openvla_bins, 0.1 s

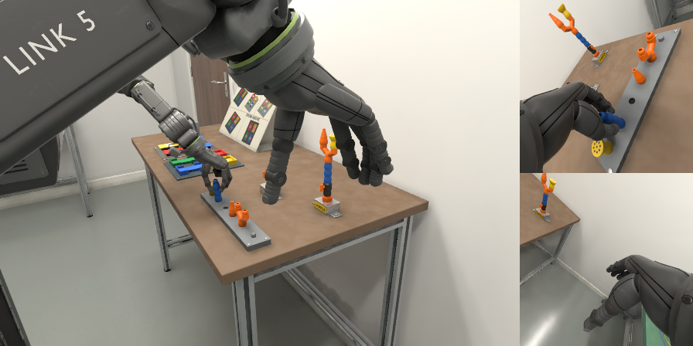R 54 8 318, 4 93 37, 89 -20 41, 81, tips 13 -10 103, 18 89 104, 3 89 105, -11 90 102, -24 88 86. L -119 41 949, 5 93 37, -100 4 3, 18, tips 13 -21 105, 20 -49 106, 5 -52 105, -9 -33 56, -18 -33 50. Base. Camera 439, -4 -93 -37

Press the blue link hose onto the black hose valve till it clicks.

128 128 128 128 128 128 255 128 128 128 128 128 128 128 128 128 128 128 128 128 128 128 128 123 126 128 128 128 1 128 126 128 128 128 128 128 129 128 128 128 127 128 128 127 128 128 128
